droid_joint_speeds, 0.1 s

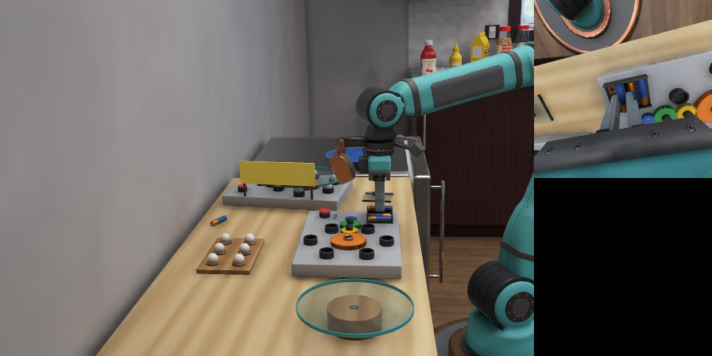R joints -30 -26 126 0 80 22, 344 165 919, 0 0 -100, -14 99 0, 12. Camera 142 1534 1392, 31 -91 -28, -95 -31 -6

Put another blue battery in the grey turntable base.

[-0.02, 0.02, 0.00, 0.00, -0.02, 0.02, 1.00]
